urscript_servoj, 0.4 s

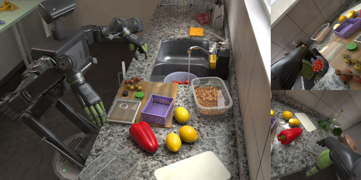R joints 101 73 -67 104 -109 99 -131, 464 -416 186, 0 0 -100, 91 -42 0, 96, tips 15 -12 123, 21 106 124, 4 106 125, -13 107 122, -28 104 102. L joints 87 42 -59 132 56 -103 70, 438 123 142, 23 -1 -97, -97 10 -23, 27, tips 15 -18 124, 15 -76 125, 6 -44 74, -10 -40 66, -21 -39 60. Torso joints 338. Base. Camera 969 -1084 859, -36 74 -58, 92 38 -8
servoj([1.7681, 1.2660, -1.1737, 1.8214, -1.9037, 1.7332, -2.2799]) # right
rq_move(0) # right
set_thumb([0.015, -0.012, 0.123]) # right
set_index([0.021, 0.106, 0.124]) # right
set_middle([0.004, 0.106, 0.125]) # right
set_ring([-0.013, 0.107, 0.122]) # right
set_little([-0.028, 0.104, 0.102]) # right
servoj([1.5104, 0.7403, -1.0346, 2.3108, 0.9781, -1.7894, 1.2272]) # left
rq_move(182) # left
set_thumb([0.015, -0.018, 0.124]) # left
set_index([0.015, -0.076, 0.125]) # left
set_middle([0.006, -0.044, 0.074]) # left
set_ring([-0.010, -0.040, 0.066]) # left
set_little([-0.021, -0.039, 0.060]) # left
set_torso([0.338])
set_base([0.000, 0.000, 0.0000])

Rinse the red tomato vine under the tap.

servoj([1.7719, 1.2623, -1.1717, 1.8190, -1.9027, 1.7386, -2.2803]) # right
servoj([1.6179, 0.6255, -1.2744, 2.3194, 1.0820, -1.7380, 1.4341]) # left
rq_move(183) # left
set_thumb([0.015, -0.017, 0.124]) # left
set_middle([0.006, -0.044, 0.075]) # left
set_ring([-0.010, -0.040, 0.067]) # left
set_little([-0.022, -0.039, 0.059]) # left
set_torso([0.336])
set_base([0.000, 0.000, 0.0003])
